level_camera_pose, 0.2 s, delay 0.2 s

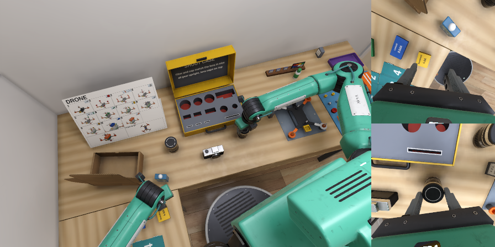R 207 1015 414, 0 100 1, 87 0 49, 53. L -171 946 81, 0 100 1, 87 0 49, 77. Base. Camera 1097, -7 91 40, 100 8 0
R552754354500600501587500549053 L457737270500600501587500549077 B500500500

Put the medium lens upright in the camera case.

R552754353500600501587500549073
